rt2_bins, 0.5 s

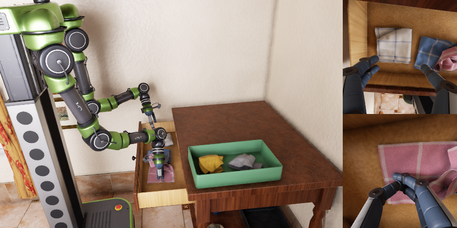R 435 -73 631, 1 2 -100, 13 99 2, 0, tips 0 8 139, 12 -6 142, -12 -7 142. L 443 286 762, 21 -2 -98, -8 -100 0, 90, tips 0 54 146, 12 -53 147, -12 -52 147. Base. Camera 363 -1187 1542, 12 89 -43, 99 -16 -5

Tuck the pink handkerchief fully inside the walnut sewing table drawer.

0 127 115 126 128 128 128 255 128 128 128 128 128 128 128 128 128 128 128 128 128 128 128 74 128 128 128 128 128 128 128 128 128 128 128 128
